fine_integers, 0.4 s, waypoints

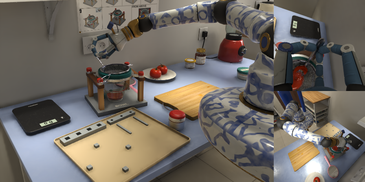R 709 168 231, 34 81 -47, 92 -39 0, 7, tips 0 -16 132, 5 5 132, -10 6 130. Base. Camera -169 693 526, 69 -60 -42, -65 -76 1
70888,16818,23076,-19135,-12652,-11421,729,0,-1605,13218,491,504,13161,-1020,602,13024,0,0,0

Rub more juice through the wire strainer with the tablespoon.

69636,14089,23187,-19142,-12630,-11454,0,0,-1320,13075,204,60,12828,-1004,541,12948,9,20,1
